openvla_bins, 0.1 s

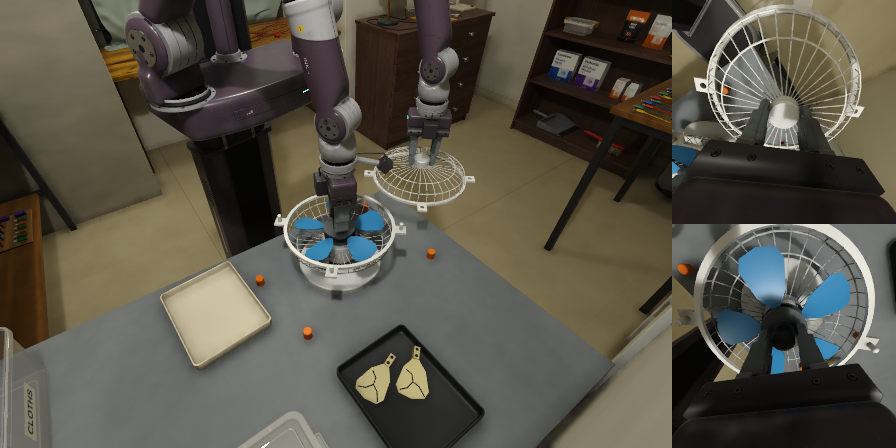R 6 -12 746, 1 73 68, 22 66 -72, 37. L 216 -166 893, 1 73 68, 99 7 -9, 41. Base. Camera 632, -2 -74 -68

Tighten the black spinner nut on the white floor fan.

128 128 129 128 101 103 118 128 128 128 128 128 128 84 128 128 128
